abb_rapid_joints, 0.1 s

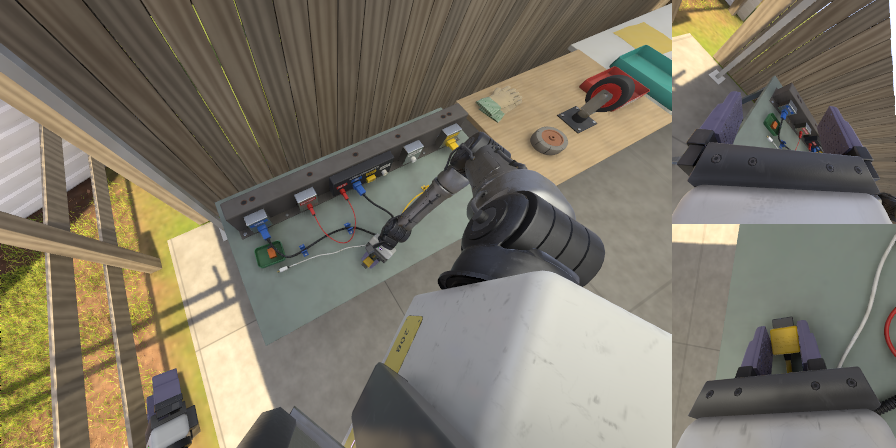R joints 11 61 -87 95 -14 9 -148, 180 -274 23, 16 67 -72, 97 -23 0, 33. L joints -17 6 18 131 -123 53 4, 412 276 340, 88 -41 -24, -14 -70 70, 94. Torso joints 634. Base. Head -57 69. Camera 190 -47 897, 20 -30 -93, -84 -54 0
T_ROB_R: MoveAbsJ [10.6,60.9,-86.5,94.8,-14.3,8.8,-148.1], vmax, fine, tool0;
T_ROB_R: g_MoveTo 32.7;
T_ROB_L: MoveAbsJ [-17.0,5.6,18.3,130.8,-122.8,52.6,4.4], vmax, fine, tool0;
T_ROB_L: g_MoveTo 94.0;
Set_torso [634.3];
Set_base [0.0,0.0,0.0];
Set_head [-57.2,68.7];

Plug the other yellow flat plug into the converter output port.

T_ROB_R: MoveAbsJ [9.4,63.6,-85.7,98.1,-14.5,8.2,-148.3], vmax, fine, tool0;
T_ROB_R: g_MoveTo 0.6;
Set_head [-57.1,68.7];
